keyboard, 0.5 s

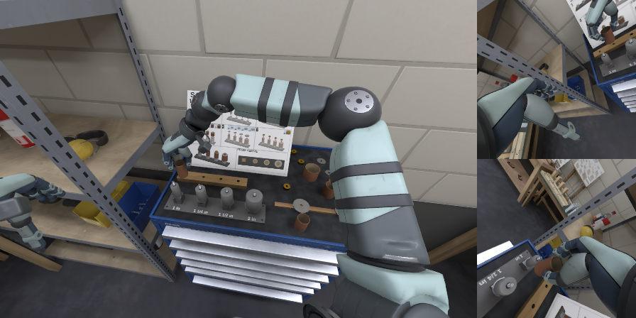R -167 371 366, 0 100 -1, -100 0 -2, 23, tips 13 20 104, 20 55 105, 5 55 105, -8 36 47. L -318 276 155, 0 100 1, 39 1 -92, 81, tips 13 10 103, 18 -89 104, 3 -89 105, -11 -90 102. Base. Camera 548, 0 68 73, 100 0 0

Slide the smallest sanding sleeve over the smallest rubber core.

R> a35 f6 s5 x15 L> a1
